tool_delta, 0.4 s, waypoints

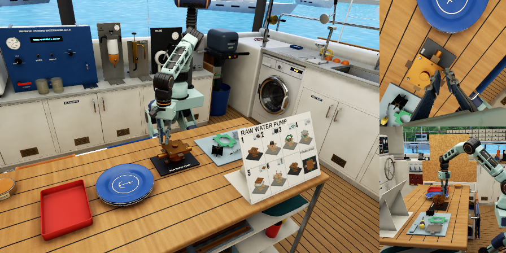R -89 626 953, 0 100 0, -97 0 23, 16. Base. Camera 745, 2 50 87, 100 -5 0

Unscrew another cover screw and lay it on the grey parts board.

R500500507501499499500 B500500500
